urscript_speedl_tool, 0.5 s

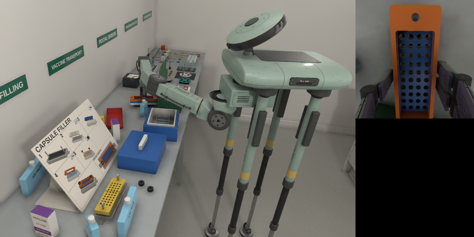R -178 765 1651, 0 100 0, -17 0 99, 64. Base. Camera 820, 3 48 88, 100 -6 0

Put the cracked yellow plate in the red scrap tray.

speedl(in_tool([0.002, -0.004, -0.118, -0.01, -0.01, -0.07]), a=5)
rq_move(120)
set_base([0.000, 0.000, 0.000])
